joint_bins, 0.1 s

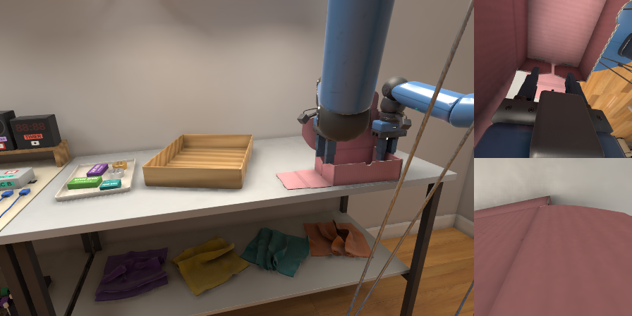R joints -8 8 92 0 -99 7, 479 -162 794, 0 0 -100, 0 -100 0, 24. L joints -22 11 91 0 -102 -68, 473 58 816, 0 0 -100, -100 -1 0, 55. Torso joints 693. Base. Camera -321 458 1121, 93 -13 -34, -15 -99 -3

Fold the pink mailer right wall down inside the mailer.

128 128 137 128 120 128 66 128 128 128 128 128 128 150 128 128 128 128
